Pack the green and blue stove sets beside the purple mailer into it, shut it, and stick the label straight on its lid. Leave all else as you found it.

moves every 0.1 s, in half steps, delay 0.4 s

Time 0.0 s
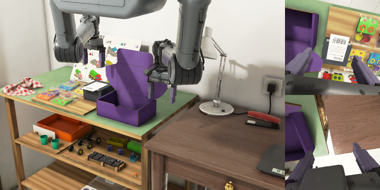C521 R519643604500600500585500447094e533580515 L439624666500600500415500553094e432581576

hold
R486494472510492502500 L476508482514500506500
R464486430526480504500 L440520456534498518500
R446486394532472506500 L412528428546500522500
R440482390534470506500 L402524428550502520500
R440478400534468506500 L400512440548506516500
R440478400532468506500 L396506444544510512500
R438482398530468504500 L394504446534512506500e520468380
R440484400526470504500e612464476 L396500454524512500500e522476420
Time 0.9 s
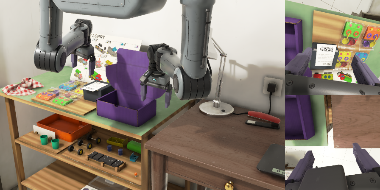C521 R510640588495598518592511462094e536583495 L424628655488596526417476550094e419583557

R442484406524472502500e574470486 L394492460514514494500e474474456
R436484402522472500500e542482496 L392490454500514488500e418468484
R436484398520474498500 L390488450488514484500e396466510
R440480398520478494500 L392486446476510480500e386464532
R442476396520480488500 L392486438466506478500e376450546
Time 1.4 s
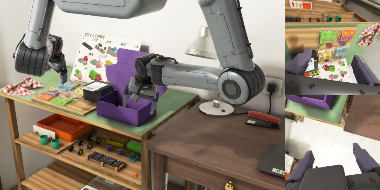C521 R494634560482589542598522495094e565577475 L396629641486581557423455546094e414575522

R442474396520484484500 L390486430458500480500e356416544
R446472404520488482500e422498418 L400486430456496484500e354388540
R458474420516492482500e424484402 L420490436460496488500e386394538
R472480442512496486500e442478420 L446494452472496492500e434430532
R490490474e470486462 L476498478486496496500
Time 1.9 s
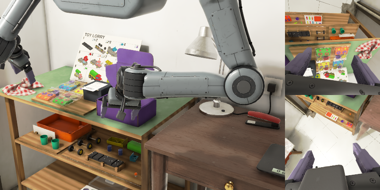C521 R475627529477580555597512523094e562576466 L363625623507593537422482559094e379559527

R500498496502500498500
R502500504
hold
hold
hold
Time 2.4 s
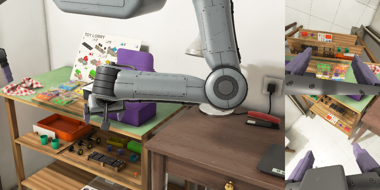C521 R469623516482576562596500527094e550572450 L350623612513598517419500558094e363543533

B505500501
B515499502
B528499504
B539499506
B548498508
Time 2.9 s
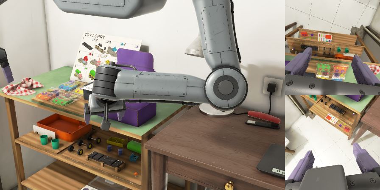C521 R468623516482576562596500527094e550572450 L350623613512598517419500558094e363543533

B556498509
B560498510
B562498510
B561498509
B558498509
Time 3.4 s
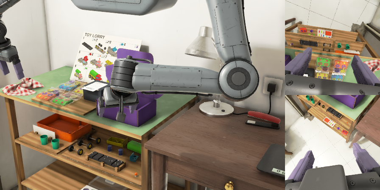C521 R479623532481576562596500529094e561572466 L359623626512598517418500557094e372543544

B552498508
B544498507
B534499506
B523499504
B511500502
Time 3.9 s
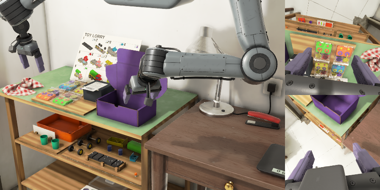C521 R498623561479576561594500533094e581572497 L374623650511598518416500554094e389543569

hold
R498500496
hold
hold
hold
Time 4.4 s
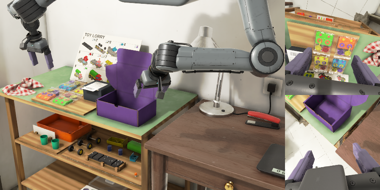C521 R505623573478576560594500535094e591572513 L380623660511598518415500552094e398543581

hold
R500502500 L500502500
R500512500e500512500 L500514500e500512500
R500530500e500530500 L500530500e500530500
R500542500e500542500 L500542500e500542500
R500546500e500544500 L500546500e500544500
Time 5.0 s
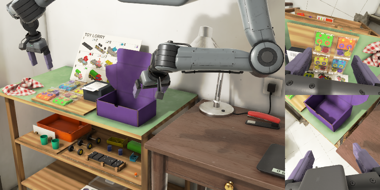C521 R504623572478576560594500535094e591572513 L379623660511598518415500552094e398543581

R500546500e500542500 L500544500e500544500
R500536500e500540500 L500536500e500540500
R500520500e500528498 L500522500e498526498
hold
hold
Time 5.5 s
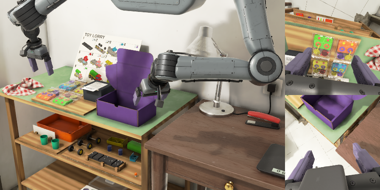C521 R504632572478576560594500534094e591580513 L379632660511598518415500552094e398551581

hold
hold
hold
L538528520490502506500
L574554542480506512500e482508562
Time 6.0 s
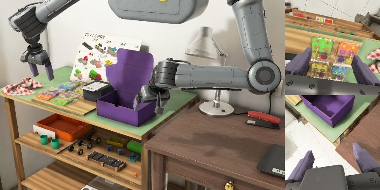C521 R504637572477576560594500535094e591586513 L379637660511598518415500552094e398557581

L590562554478506514500e478506588
L580558546478506514500e478498598
L548536524486504510500e484494568
Le494496522
hold
